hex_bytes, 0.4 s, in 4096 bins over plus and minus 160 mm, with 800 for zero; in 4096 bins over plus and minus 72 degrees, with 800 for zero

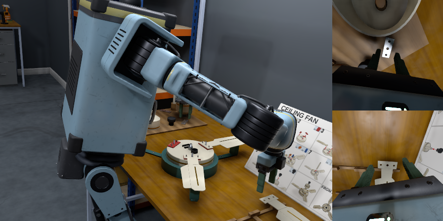R 381 601 1004, 0 100 0, 67 0 74, 77. L 141 618 1673, 0 100 -1, 94 -1 -34, 37. Base. Camera 668, 2 34 94, 100 -6 0

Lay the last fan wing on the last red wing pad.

6FE7CF8387FD80B9B14D7800800800800800800AAA800800800
